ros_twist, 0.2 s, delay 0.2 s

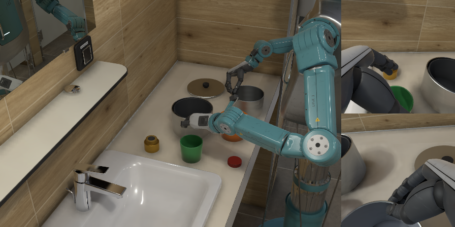R 398 -92 973, -19 71 -68, 97 1 -26, 0, tips 15 39 124, 20 51 125, 4 55 125. L 349 302 1057, 25 -67 -70, -94 -34 -1, 96, tips 15 12 123, 21 -106 124, 4 -106 125. Base. Camera -221 1474 1960, 43 -72 -55, -87 -50 -3

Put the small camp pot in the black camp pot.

right_twist: {linear: {x: -0.001, y: 0.000, z: 0.009}, angular: {x: 0.00, y: 0.00, z: 0.00}}
right_gripper: {position: 0.000}
right_thumb: {thumb_x: 0.000, thumb_y: 0.000, thumb_z: 0.000}
right_index: {index_x: 0.000, index_y: 0.000, index_z: 0.000}
right_middle: {middle_x: 0.000, middle_y: 0.000, middle_z: 0.000}
left_twist: {linear: {x: 0.000, y: 0.000, z: 0.000}, angular: {x: 0.00, y: 0.00, z: 0.00}}
left_gripper: {position: 0.096}
left_thumb: {thumb_x: 0.000, thumb_y: 0.000, thumb_z: 0.000}
left_index: {index_x: 0.000, index_y: 0.000, index_z: 0.000}
left_middle: {middle_x: 0.000, middle_y: 0.000, middle_z: 0.000}
cmd_vel: {linear: {x: 0.000, y: 0.000}, angular: {z: 0.00}}
